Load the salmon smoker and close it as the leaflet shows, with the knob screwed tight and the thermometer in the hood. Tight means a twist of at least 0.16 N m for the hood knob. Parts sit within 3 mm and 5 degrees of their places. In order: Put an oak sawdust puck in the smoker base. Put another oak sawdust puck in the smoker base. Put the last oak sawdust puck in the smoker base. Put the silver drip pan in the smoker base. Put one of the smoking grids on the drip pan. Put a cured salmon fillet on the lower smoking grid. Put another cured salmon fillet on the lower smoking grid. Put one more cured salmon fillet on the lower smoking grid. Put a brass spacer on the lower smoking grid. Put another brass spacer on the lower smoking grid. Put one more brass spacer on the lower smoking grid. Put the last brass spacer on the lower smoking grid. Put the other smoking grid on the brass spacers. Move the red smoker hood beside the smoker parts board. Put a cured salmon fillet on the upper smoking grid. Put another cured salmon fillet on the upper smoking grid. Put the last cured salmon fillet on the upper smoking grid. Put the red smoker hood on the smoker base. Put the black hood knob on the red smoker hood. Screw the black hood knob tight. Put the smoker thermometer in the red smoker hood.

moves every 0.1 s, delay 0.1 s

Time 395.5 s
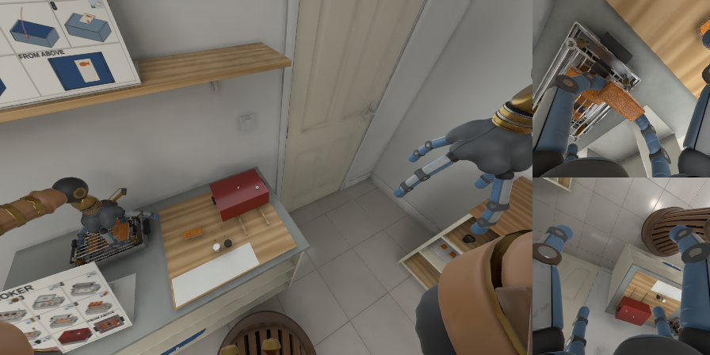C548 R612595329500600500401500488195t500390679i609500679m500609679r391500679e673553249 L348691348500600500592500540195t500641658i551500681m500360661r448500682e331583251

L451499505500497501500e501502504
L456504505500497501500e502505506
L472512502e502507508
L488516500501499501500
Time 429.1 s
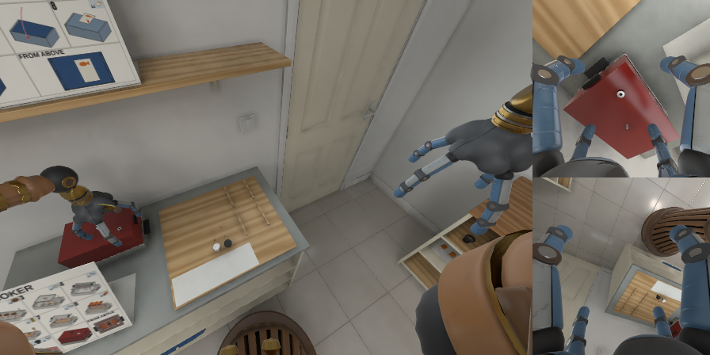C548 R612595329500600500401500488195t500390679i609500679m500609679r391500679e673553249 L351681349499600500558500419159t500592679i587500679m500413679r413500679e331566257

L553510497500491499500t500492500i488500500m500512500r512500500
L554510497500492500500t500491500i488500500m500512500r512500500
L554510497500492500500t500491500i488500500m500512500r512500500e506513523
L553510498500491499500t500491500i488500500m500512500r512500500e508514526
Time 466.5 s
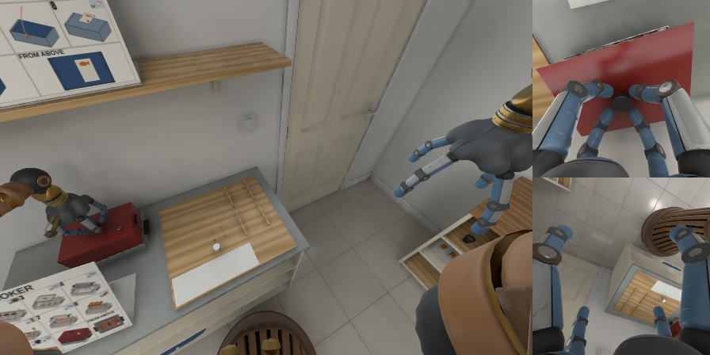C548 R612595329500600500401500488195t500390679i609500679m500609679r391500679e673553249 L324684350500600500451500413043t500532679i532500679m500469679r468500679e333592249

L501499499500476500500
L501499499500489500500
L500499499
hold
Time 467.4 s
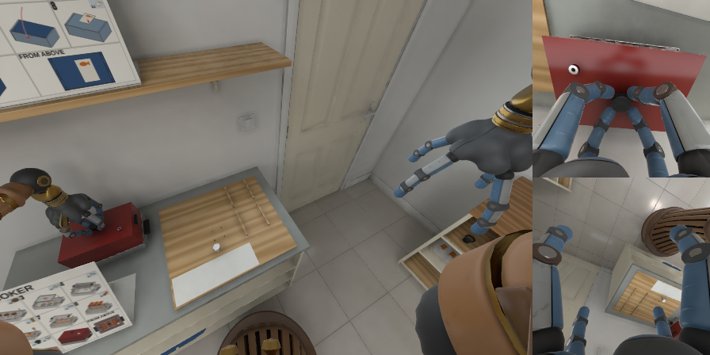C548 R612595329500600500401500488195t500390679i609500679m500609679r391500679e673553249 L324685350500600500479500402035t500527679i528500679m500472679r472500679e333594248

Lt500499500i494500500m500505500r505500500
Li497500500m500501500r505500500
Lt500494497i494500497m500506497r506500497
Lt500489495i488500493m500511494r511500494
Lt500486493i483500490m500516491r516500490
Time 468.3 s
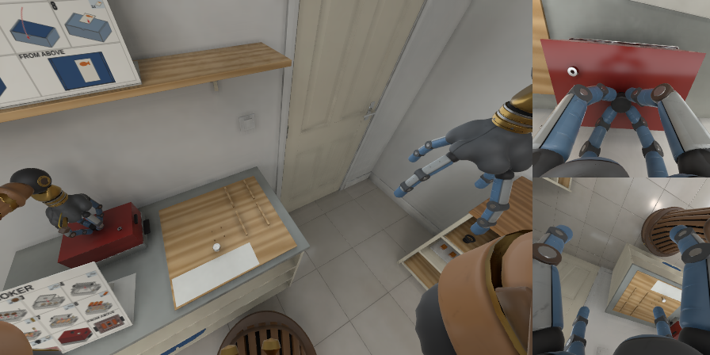C548 R612595329500600500401500488195t500390679i609500679m500609679r391500679e673553249 L324685350500600500469500405028t500524679i524499679m499475678r475500679e333593249

L501499499500535500500
L501499499500541500500e499493502
L501499499501542500500
L501499499500538500500e499493503
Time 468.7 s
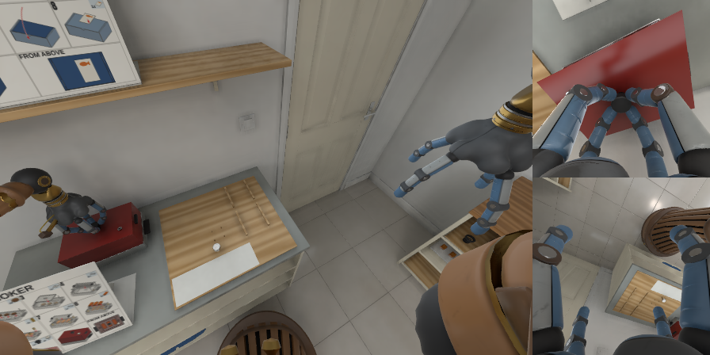C548 R612595329500600500401500488195t500390679i609500679m500609679r391500679e673553249 L324685350500600500427500432028t500524679i524499679m499475678r475500679e333591249

L501498499500531500500
L501499500500528500500
L501499500500528500500i485503493m503515493r515498492e499494504
L501498499500529500500
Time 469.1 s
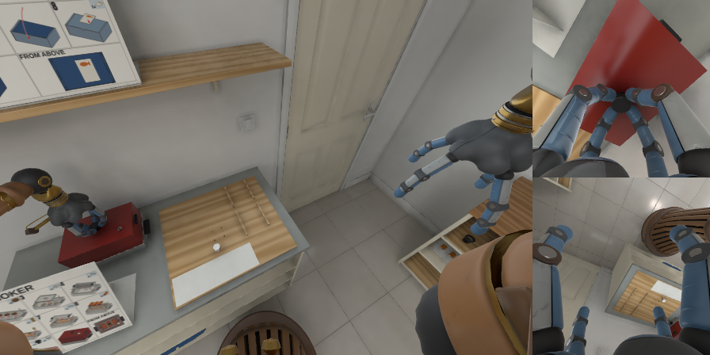C548 R612595329500600500401500488195t500390679i609500679m500609679r391500679e673553249 L324685350500600500403500475028t500524679i524498678m498475678r475502679e332589249

L501498499500529500500
L501499500500529499500i486505493m506515493r516496492
L501499500500530499500e500496503
L502498499500530500500i486509492m509515492r515492492
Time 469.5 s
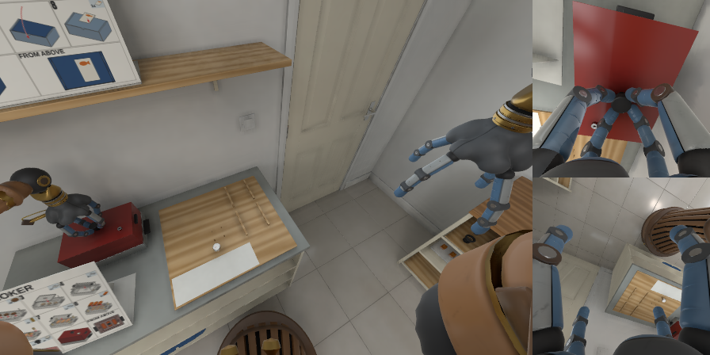C548 R612594329500600500401500488195t500390679i609500679m500609679r391500679e673553249 L324685350500600499403500524028t500524679i523494679m494476678r476506678e332586250

L502498499501530500500i486512492m512515492r515489492
L502499499501531500500i486512492r514488492e499495502
L501499498500531500500i485514492m512514493r513488493
L501499499500523500500
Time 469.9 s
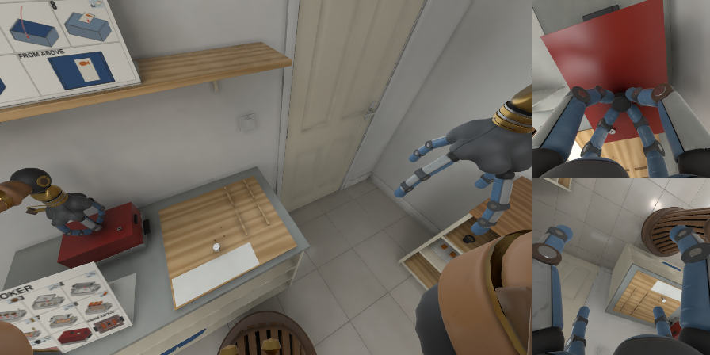C548 R612594329500600500401500488195t500390679i609500679m500609679r391500679e673552249 L324684350500600500420500560028t500524679i523496678m496476678r476504678e332585250

L501500499500511500500
Lt499488494m512513493r513489493
hold
hold
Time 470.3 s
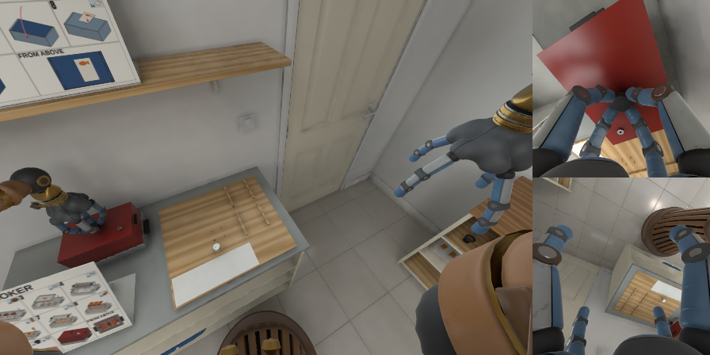C548 R612594329500600500401500488195t500390679i609500679m500609679r391500679e673552249 L324684350500600500430500571028t500525679i524496678m501477678r476500678e331584251

Lt500494497i492504496m503507497r507496497
Lt500500501i499500500m498500500r500501500
Lt500501500i501500500m498499500r499501500
Lt500501500i502501500m498498500r499500500
Lt500502499i502501500m499498500r498500500
Lt500503500i503501500m499497500r497500500
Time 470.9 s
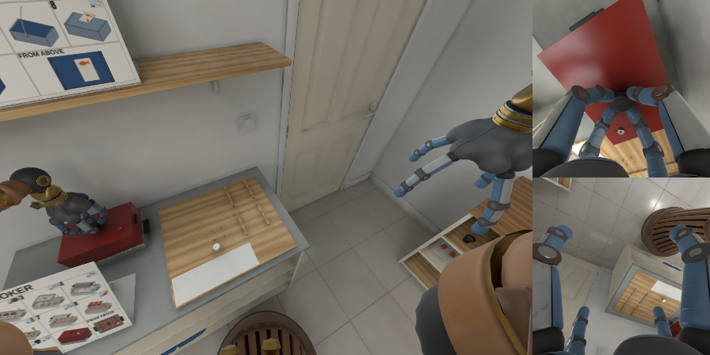C548 R612594329500600500401500488195t500390679i609500679m500609679r391500679e673552249 L324684350500600500430500572032t500527680i525495679m500475678r474500678e331584251

Lt500509499i509502500m500492500r490500500
Lt500507499i508503500r492500500
Li506503500r495500500
Lt500501500m501497501r499500501
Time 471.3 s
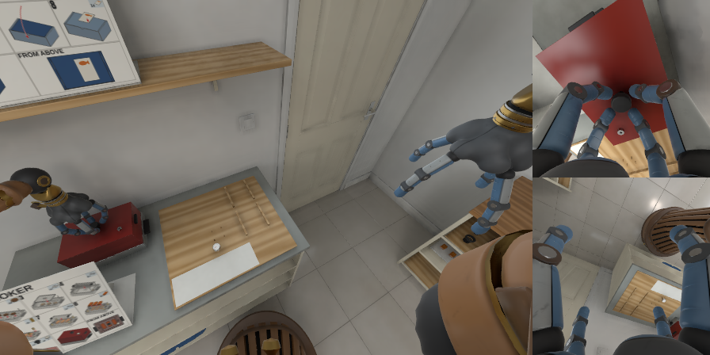C548 R612594329500600500401500488195t500390679i609500679m500609679r391500679e673552249 L324684350500600500430500572047t500534679i533498679m499468678r466500678e332584250

Li501502500r500500501
hold
hold
L501487499
L505477499
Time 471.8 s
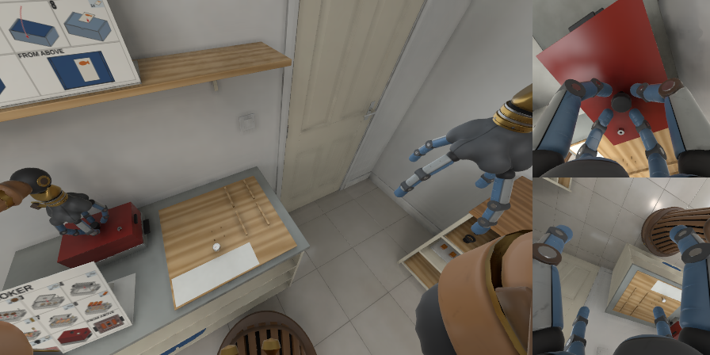C548 R612594329500600500401500488195t500390679i609500679m500609679r391500679e673552248 L324682350500600500430500572049t500535679i534500679m500466679r466500679e332583250

L520477497
L535484495e499491498
L545495495500501500500e500496501
L550506495e501504504
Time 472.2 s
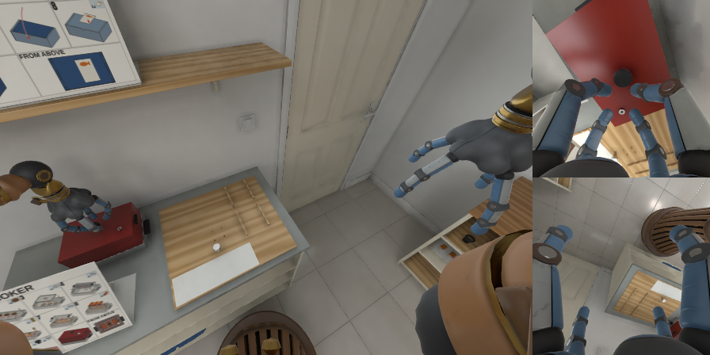C548 R612595329500600500401500488195t500390679i609500679m500609679r391500679e673553249 L337677349499600500431499572049t500535679i534500679m500466679r466500679e331580248

L551511495e501507505
L550510496e502509509
L550510495e502509509
L550510494500501499500e503510512
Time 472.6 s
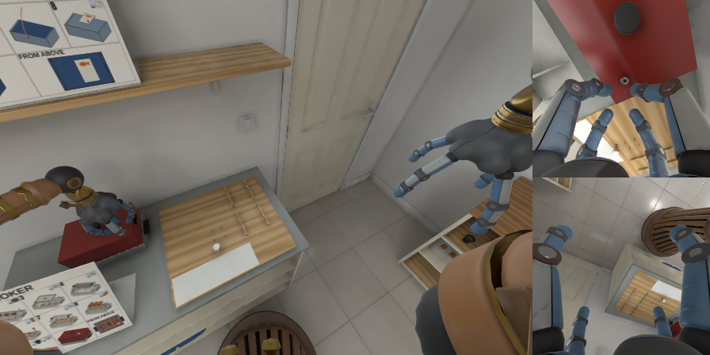C548 R612595329500600500401500488195t500390679i609500679m500609679r391500679e673553249 L357681348499600500431499572049t500535679i534500679m500466679r466500679e331582250

L551510494e504513514
L551510495e505513518
L550510495
L550510495
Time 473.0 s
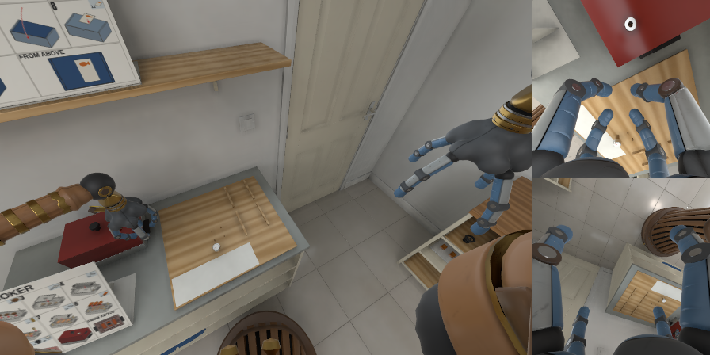C548 R612595329500600500401500488195t500390679i609500679m500609679r391500679e672553249 L382686345499600500431499573049t500535679i534500679m500466679r466500679e333588257

L550511494
L550510495500501500500
L550510495
L550510494
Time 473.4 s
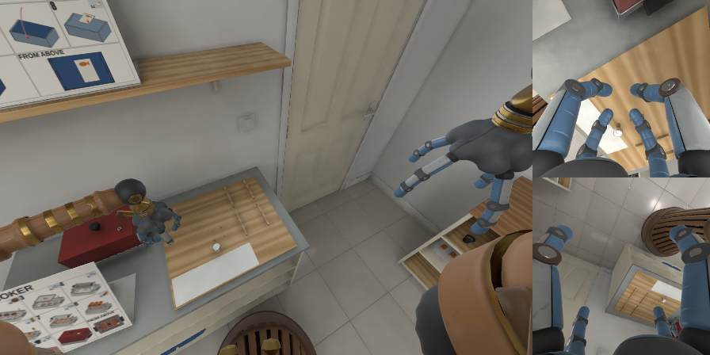C548 R612595329500600500401500488195t500390679i609500679m500609679r391500679e672553249 L402690344499600500432499573049t500535679i534500679m500466679r466500679e336594265

L550510494500501499500
L550510495
L550511495
L550511495
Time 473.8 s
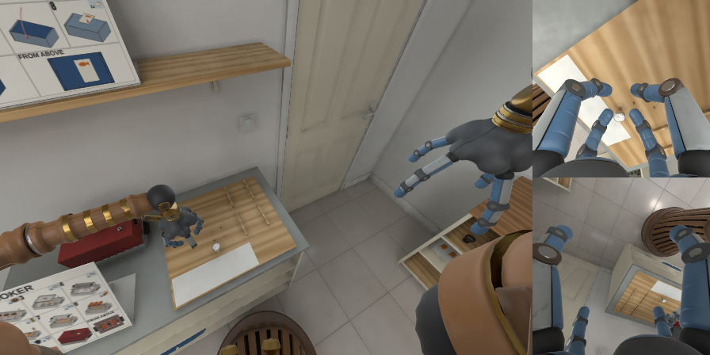C548 R612595329500600500401500488195t500390679i609500679m500609679r391500679e672553249 L424695342500600500432500574049t500535679i534500679m500466679r466500679e343603277

L548510494
L543509495500501500500
L530511496
L516513497
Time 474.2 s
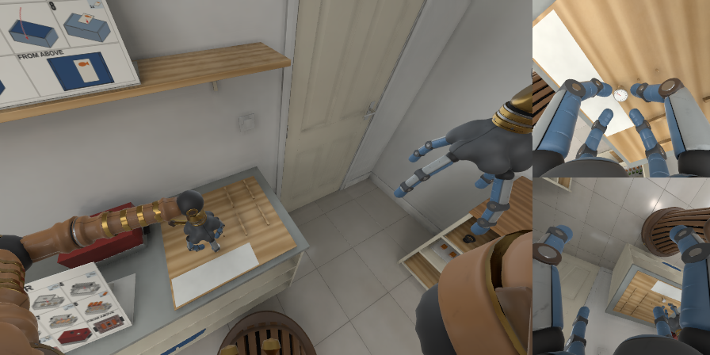C548 R612595329500600500401500488195t500390679i609500679m500609679r391500679e672553248 L445701340499600500433500574049t500535679i534500679m500466679r466500679e355614292

L505509498
hold
hold
hold
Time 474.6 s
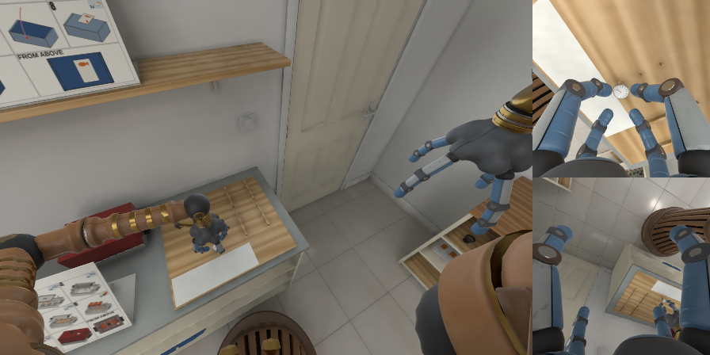C548 R612595329500600500401500488195t500390679i609500679m500609679r391500679e672553248 L447703339499600500433500574049t500535679i534500679m500466679r466500679e356616292

hold
hold
hold
L498500499
hold
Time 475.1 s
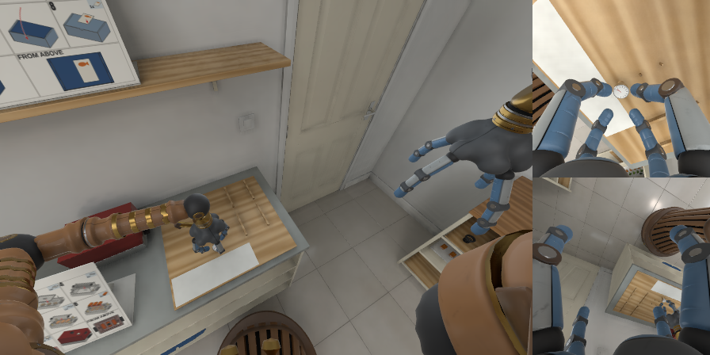C548 R612595329500600500401500488195t500390679i609500679m500609679r391500679e672553248 L447703339499600500433500574049t500535679i534500679m500466679r466500679e356616292

hold
hold
L499507499t500499500m500501500r501500500
L499516498t500496498i495500498m500505498r505500498
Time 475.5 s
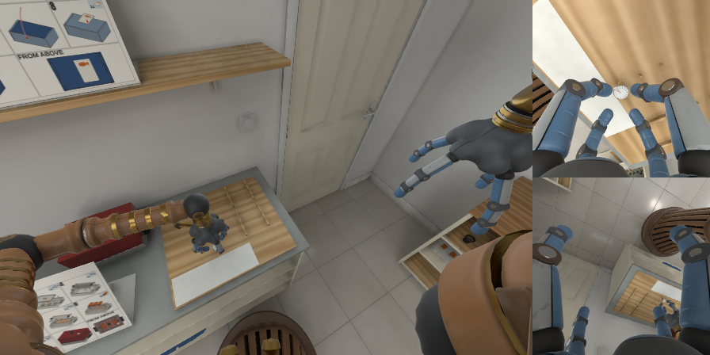C548 R612595329500600500401500488195t500390679i609500679m500609679r391500679e672553248 L447703340500600500433500574049t500535679i534500679m500466679r466500679e356616292

L500520498t500499500i499500500m500501500r501500500
L499519499
L499515498t500501501
L499511498
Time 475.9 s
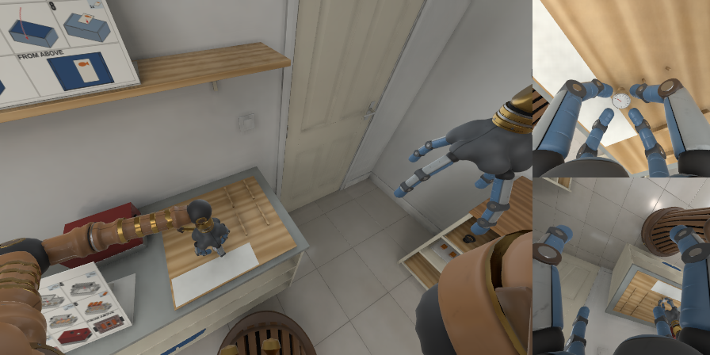C548 R612595329500600500401500488195t500390679i609500679m500609679r391500679e672553248 L447712339499600499433500574046t500533679i533500678m500467679r468500679e357619291

L499506499
hold
hold
Lt500497500i498500500m500503500r503500500
Lt500495500i496500500m500505500r505500500
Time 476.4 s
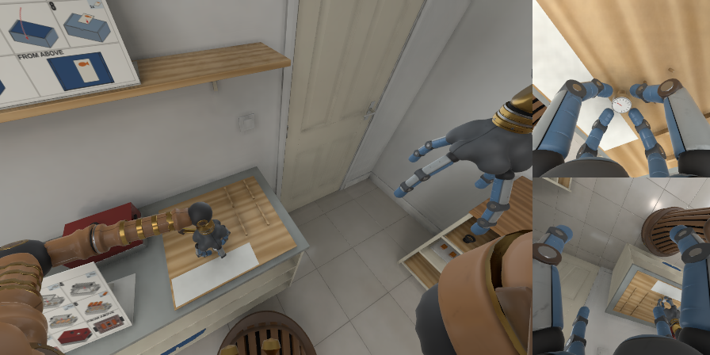C548 R612595329500600500401500488195t500390679i609500679m500609679r391500679e672553248 L447714339500600500433500574046t500533679i533500679m500467679r467500679e358620291

Lt500495500m500505500r505500500
Lt500495500i496500500m500505500r505500500
Lt500495500i496500500m500505500r505500500
Lt500495500i496500500m500505500r505500500
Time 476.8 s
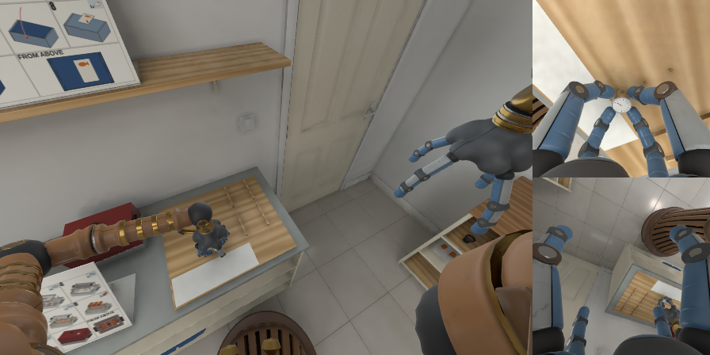C548 R612595329500600500401500488195t500390679i609500679m500609679r391500679e672553248 L447714339500600500433500574035t500527679i529500679m500473679r473500679e358620291

Lt500495500i495500500m500505500r506500500
Lt500500499i495500500m500501499r501500499
Lt500500499i495500500r500500499
L499500499t500494498i496500498m500507497r508500497
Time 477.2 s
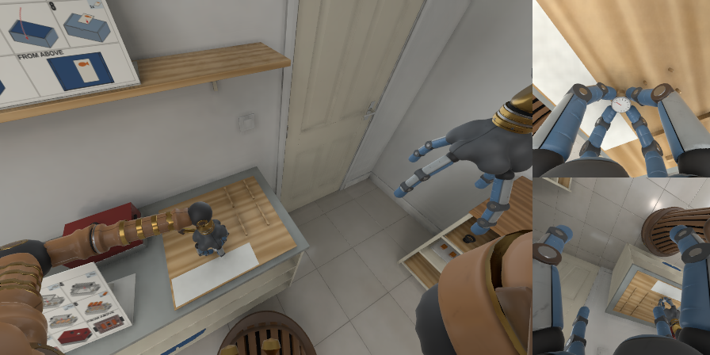C548 R612595329500600500401500488195t500390679i609500679m500609679r391500679e672553248 L447714339500600500433500574031t500525679i525500679m500475680r475500680e358620291

Lt500489496i489500494m500515494r515500494
Lt500487494i487500492m500517492r518500491
L499498499r517500491
L499487499i487500493
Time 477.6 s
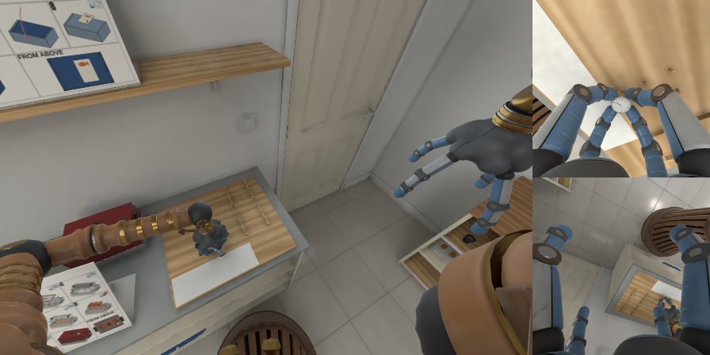C548 R612595329500600500401500488195t500390679i609500679m500609679r391500679e672553248 L447714339500600500433500574028t500523679i524500678m500476679r476500679e358620291

L498474499t500489495
L493462500
L485457500i486501492m499517491r517500491
L469465502t500487493i484501491m499519490r519500490
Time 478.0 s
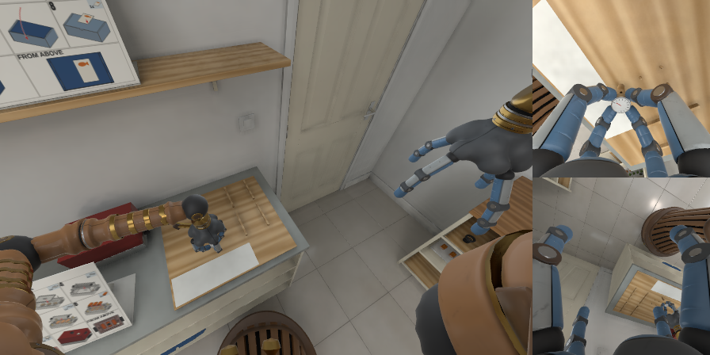C548 R612595329500600500401500488195t500390679i609500679m500609679r391500679e672553248 L445701340500600500433499574028t500523679i524500678m500476679r476500679e355615291

L454476503t500486492i482500490m499521489r521500488
L447483504t500485492i481500490m499522489r522500488
L446486505t500489495i487500494m499516493r516500492
L447487505i486501493m499517492r517500491
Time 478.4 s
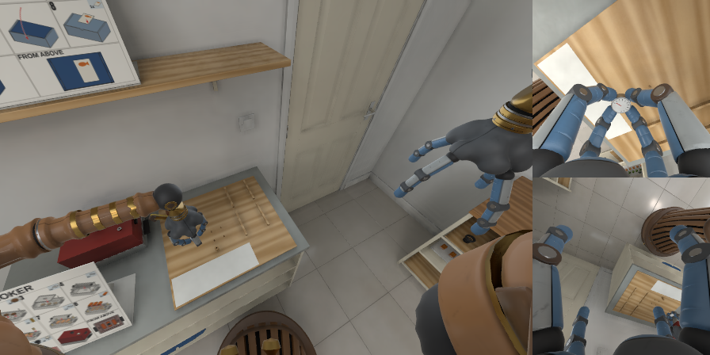C548 R612595329500600500401500488195t500390679i609500679m500609679r391500679e672553248 L425691341500600500433500574027t500523679i524500678m500476679r476500679e345604281

L447487504t500487494i484501492m499519490r519500490
L447487504t500486492i482501490m499521488r521500488
L447487504t500485492i481500489m499522488r522500488
L447487504e489479476
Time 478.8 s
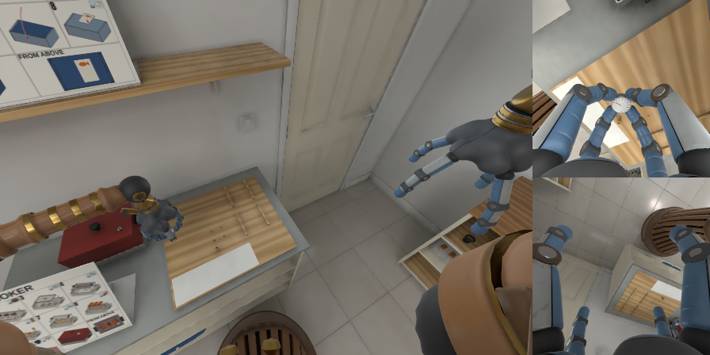C548 R612595329500600500401500488195t500390679i609500679m500609679r391500679e672553248 L402685344500600500433500574027t500523679i524500678m500476679r476500679e337594267

L447486505e491480479
L447486505e493483481
L447487504e494485482
L448487504e495485484
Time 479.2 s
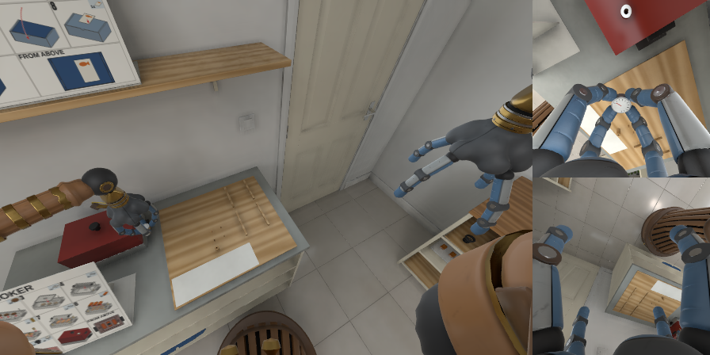C548 R612595329500600500401500488195t500390679i609500679m500609679r391500679e673553248 L378680346500600500433500574027t500523679i523500678m500476679r476500679e333586257

L448486504t500487493i484501491m499520489r520500489
L450487504t500485492i482501490m499522488r522500488
L453489504
L466497502
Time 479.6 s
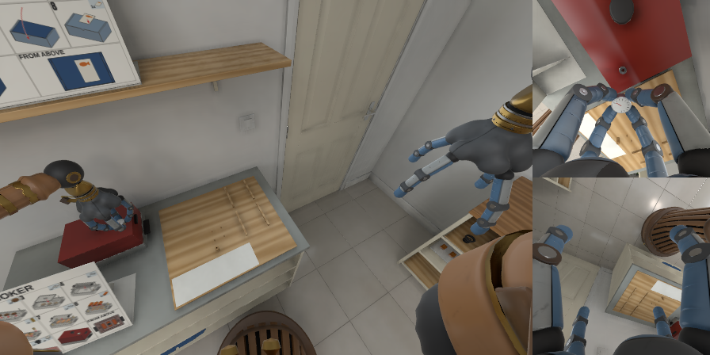C548 R612595329500600500401500488195t500390679i609500679m500609679r391500679e673553249 L355674349500600500433500574027t500523679i523500678m500476679r476500679e331580251

L480504501t500489495i488501494m499516492r516499492e500500500
L492504500t500488494i486501493m499518491r518499491e500500501
Lt500489495i488501494m499516492r516499492e500500501
hold
